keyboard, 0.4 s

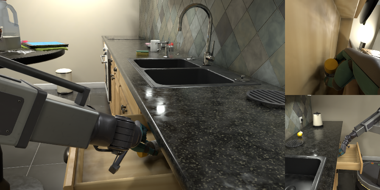R 28 389 686, 70 59 39, -50 2 87, 36, tips 15 16 122, 24 65 123, 6 68 122, -7 29 63, -17 31 56. Camera 1165, 1 30 95, 100 -2 0

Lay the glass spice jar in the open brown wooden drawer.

> d5 f5 w1 i1 l1 x15
